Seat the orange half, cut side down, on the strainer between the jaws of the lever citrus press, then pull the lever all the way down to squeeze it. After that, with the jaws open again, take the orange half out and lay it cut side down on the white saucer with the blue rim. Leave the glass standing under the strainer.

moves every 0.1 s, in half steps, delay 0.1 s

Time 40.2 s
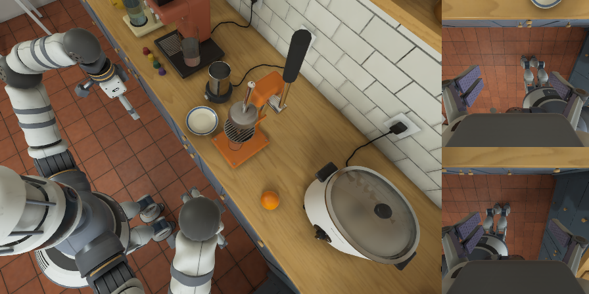C571 R493644251500600500559500419120e479616191 L427644339500600500559500419120e366616345

hold
R507506500502500497500
R519516504507502490494
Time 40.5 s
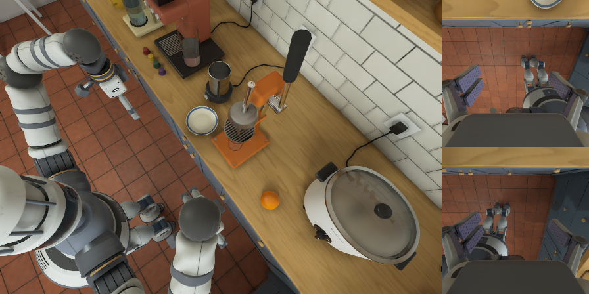C571 R493645251501600500559500419120e479616191 L427644339500600500559500419120e366616345

R535528506514502483500e517524473
R549538508519502477491e530544462
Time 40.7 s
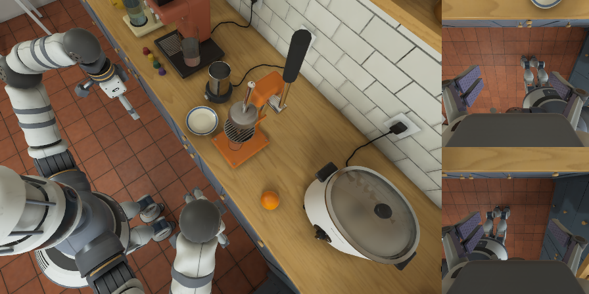C571 R495647251505600503558500419115e479616190 L427644339500600500559500419120e366616345

R559546508524504473500e536558457
R562548510525504471496e535564458
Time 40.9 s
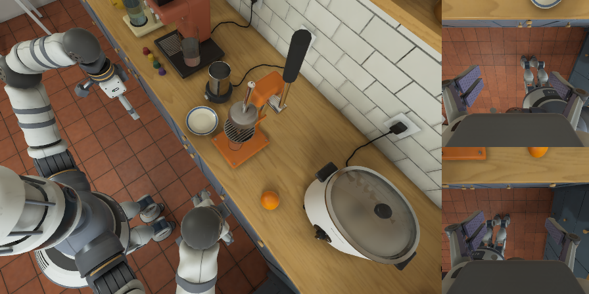C571 R501651252514599510558501418110e482620186 L427644339500600500559500419120e366616345

R563548511525504471500e532568459
R565548510527504470496e525568459
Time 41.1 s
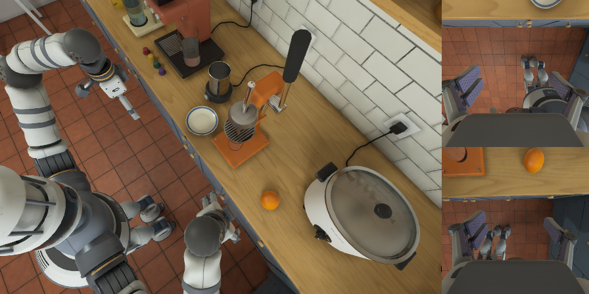C571 R507656253524595519557502418106e486627182 L427644339500600500559500419120e366616345

R565548510527504470500e514562456
R563550508525504469497e507558453
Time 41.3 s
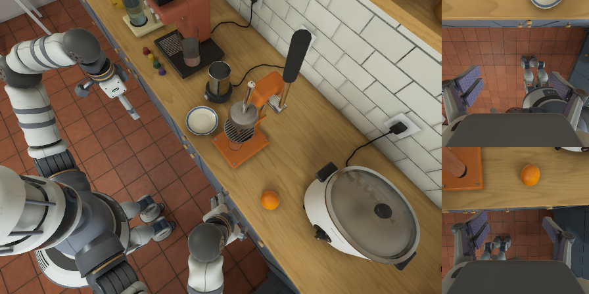C571 R514661254534590527556504417102e488634178 L427645339500600500559500419120e366616345

R563548508525506469500e503554458
R563548508527504470496
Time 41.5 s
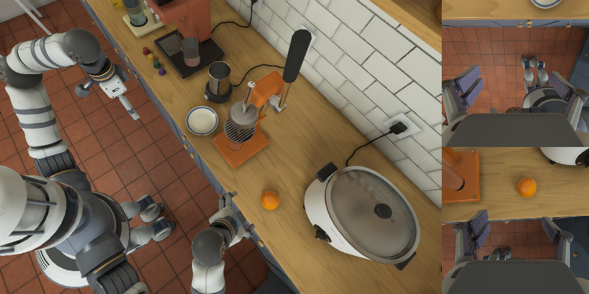C571 R521666255544583534555505416099e489640173 L427644339500600500559500419120e366616345

R563548508527504470500
R563550508525504469496
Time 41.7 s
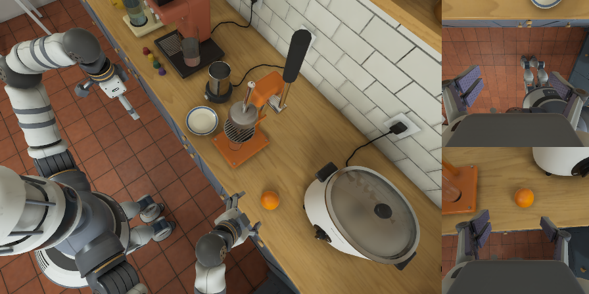C571 R527671256553575540554507416095e490645169 L427644339500600500559500419120e366616345

R560546509524504470500
R556544508523504472500
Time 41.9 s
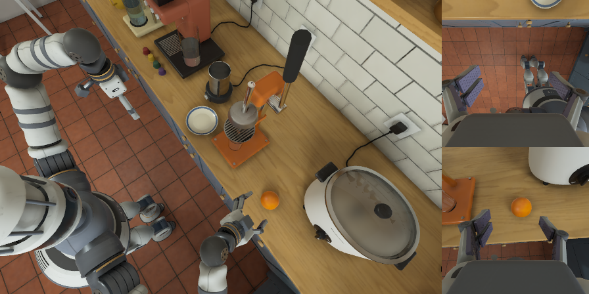C571 R534676257561565545553509416091e489650166 L427644339500600500559500419120e366616345

R545536505519502477500
R532526503514502483500
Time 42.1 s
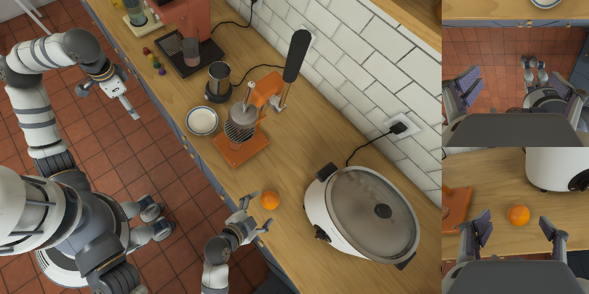C571 R539680258567555549553510416091e489655164 L427644339500600500559500419120e366616345

R519516501509502491500
R507508500504500495500
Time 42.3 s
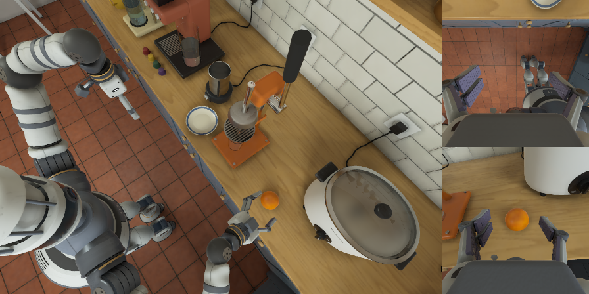C571 R542682258570550551553511416091e489657163 L427644339500600500559500419120e366616345

hold
R500500500500500500500
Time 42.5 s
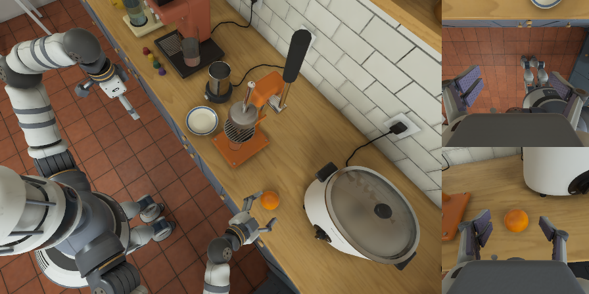C571 R542683258570548552554511416091e489658162 L427644339500600500559500419120e366616345

hold
hold
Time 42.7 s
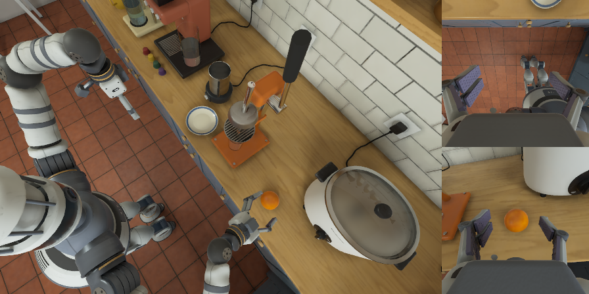C571 R543683258570549552554512416091e489658162 L427644339500600500559500419120e366616345

R511514508
R523528516
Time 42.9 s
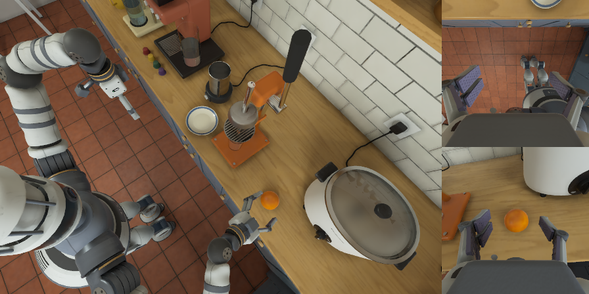C571 R543683259570548552553512416091e489658162 L427644339500600500559500419120e366616345

R531540525
R533540526500500500495
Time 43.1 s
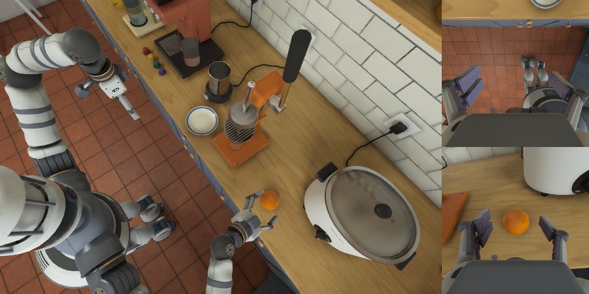C571 R546687261570549552553512416091e490658164 L427644339500600500559500419120e366616345

R528534523
R524526518500500500489
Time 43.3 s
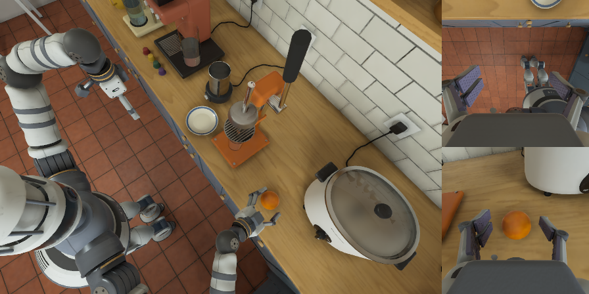C571 R548690263570549552553512416091e492658168 L427644339500600500559500419120e366616345

R521518515
R518514513
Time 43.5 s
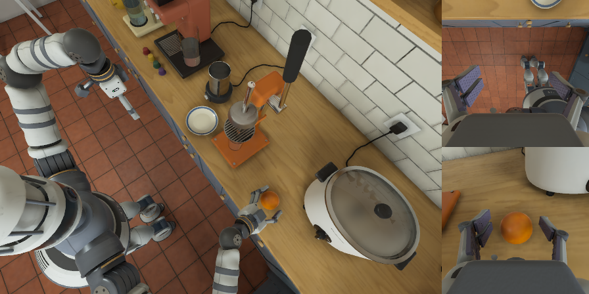C571 R552693265570549551553512416089e493658170 L427644339500600500559500419120e366616345

R511508508
hold
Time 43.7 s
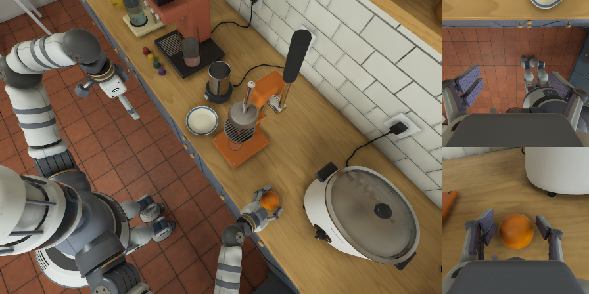C571 R553694267570549551553512416080e494658172 L427644339500600500559500419120e366616345

hold
R498500499501500498480
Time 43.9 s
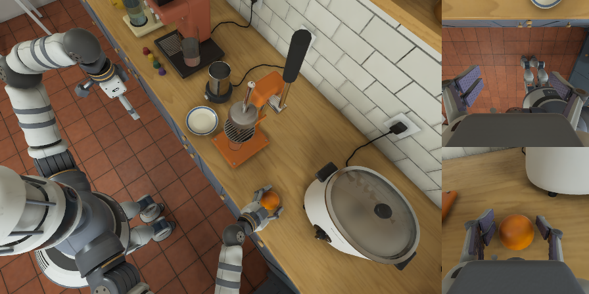C571 R553695267570549552553512416080e495658172 L427644339500600500559500419120e366616345

hold
R500500500500500500500
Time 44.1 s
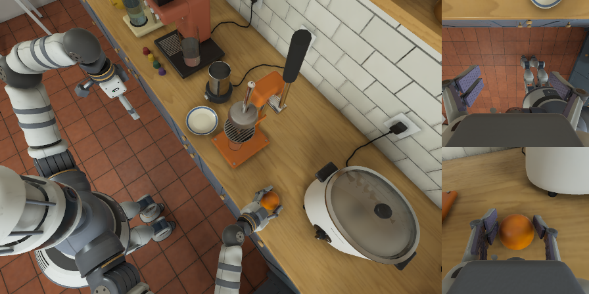C571 R553695267571548552553512416066e495658172 L427644339500600500559500419120e366616345

hold
hold
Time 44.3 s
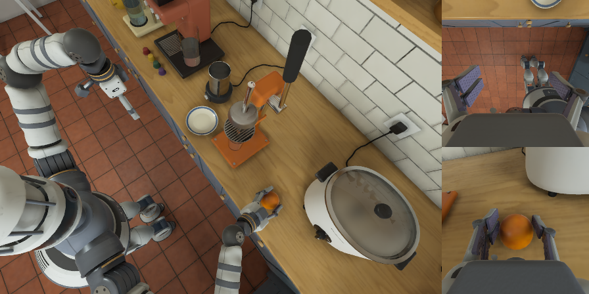C571 R553695267570549552553512416064e495658172 L427644339500600500559500419120e366616345

hold
R494480505500500500496
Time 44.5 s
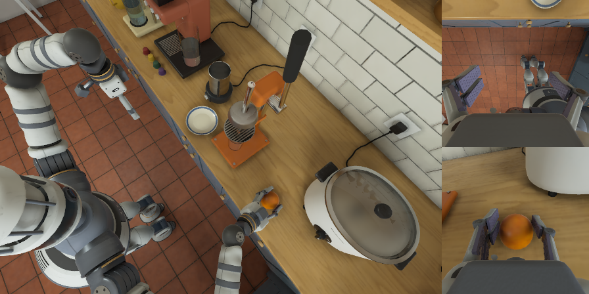C571 R553695267570549552553512416064e495658172 L427644339500600500559500419120e366616345

R485458514
R472434525500496500500
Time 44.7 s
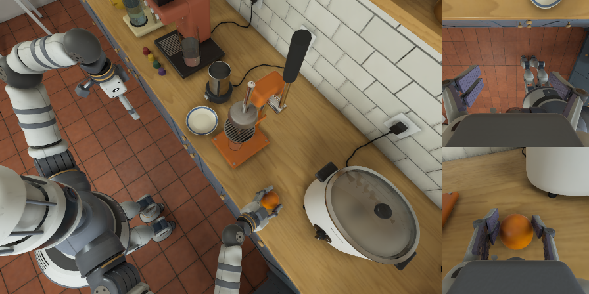C571 R553692267571548552553512416064e495658172 L427644339500600500559500419120e366616345

R459420532500492500500
R448416541500486500500
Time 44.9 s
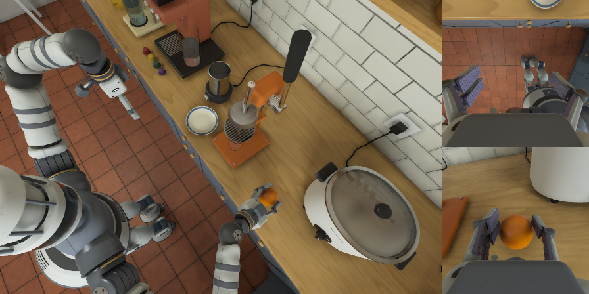C571 R549685270570548553555512417063e495655173 L427644339500600500559500419120e366616345

R438418552500480500500
R436422555500478500500e501468523
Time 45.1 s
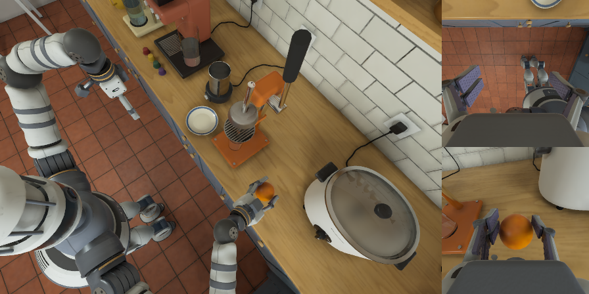C571 R544676274567549556559512420063e494651175 L427644339500600500559500419120e366616345

R435424557500476500500
R433426555500474500500
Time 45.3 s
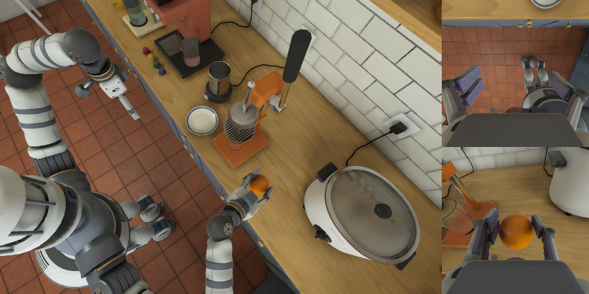C571 R537668280562549561565511425063e494647177 L427644339500600500559500419120e366616345

R433424555501474498500
R433426555503476500500
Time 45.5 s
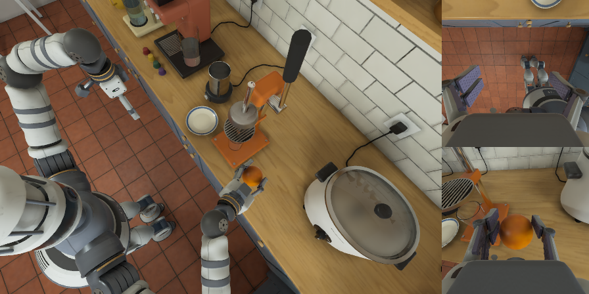C571 R530661286556549567572511431063e494644180 L427644339500600500559500419120e366616345

R436428558502476501500
R452442567500480500500
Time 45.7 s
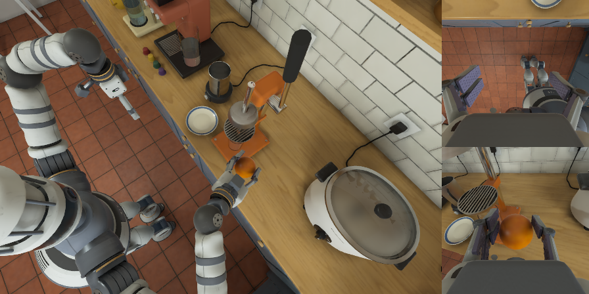C571 R523653292550549571577512438063e493639183 L427644339500600500559500419120e366616345

R468456578500484500500
R491480587e506484578
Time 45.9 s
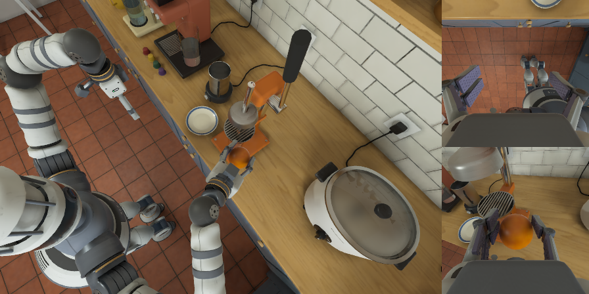C571 R519648297546549574581511442063e493635188 L427644339500600500559500419120e366616345

R506496588
R515504582
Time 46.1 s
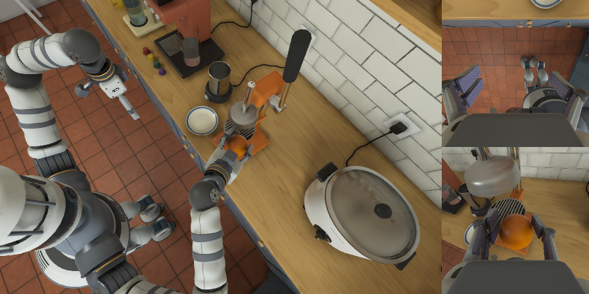C571 R517646308543550575583511445063e493632196 L427644339500600500559500419120e366616345

R513504574
R510508554
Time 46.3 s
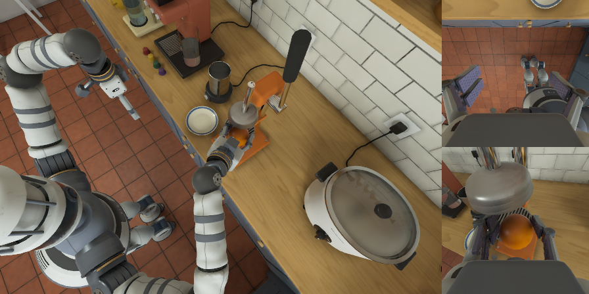C571 R519646317543550575583512445063e493632205 L427644339500600500559500419120e366616345

R510512534
R507514517
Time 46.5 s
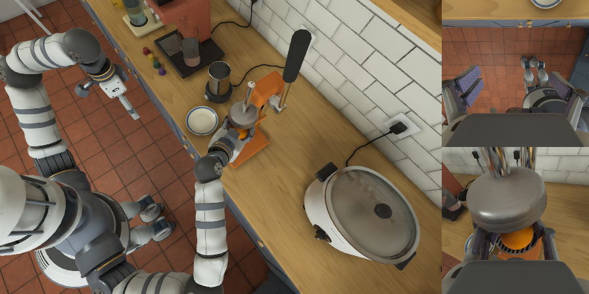C571 R519647322543549576583511445063e493631211 L427644339500600500559500419120e366616345

R503516510
R502512504
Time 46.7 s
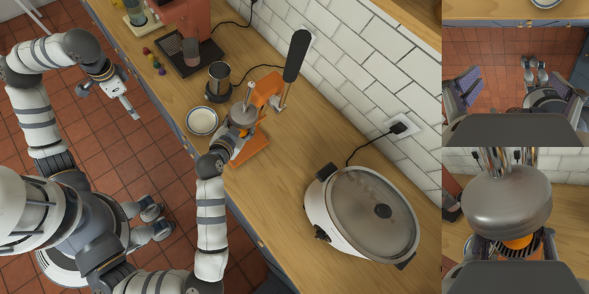C571 R520648324543549576583512445063e493632213 L427644339500600500559500419120e366616345

hold
hold
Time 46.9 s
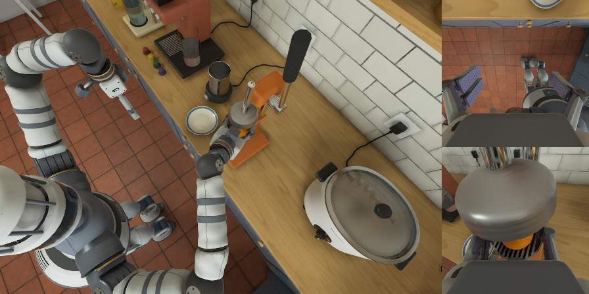C571 R520650324543549576583512445063e493632214 L427644339500600500559500419120e366616345

hold
R500500500500500500522
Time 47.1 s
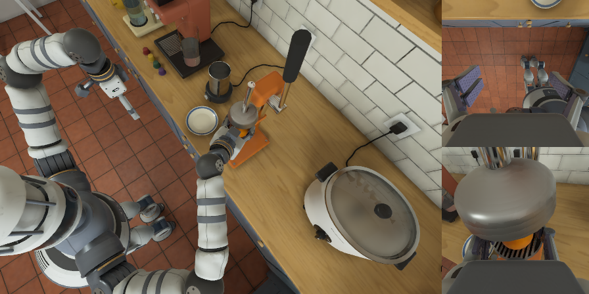C571 R520650324543549576583512445063e493632213 L427644339500600500559500419120e366616345

hold
hold
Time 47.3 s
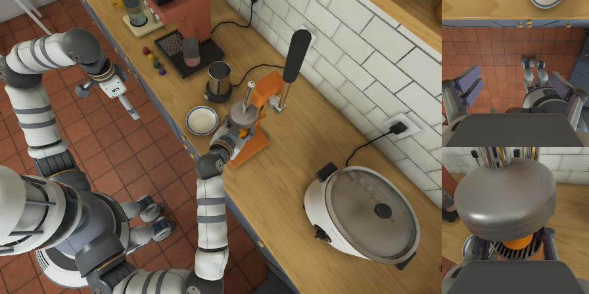C571 R520650324543549576583512445063e493632213 L427644339500600500559500419120e366616345

hold
hold
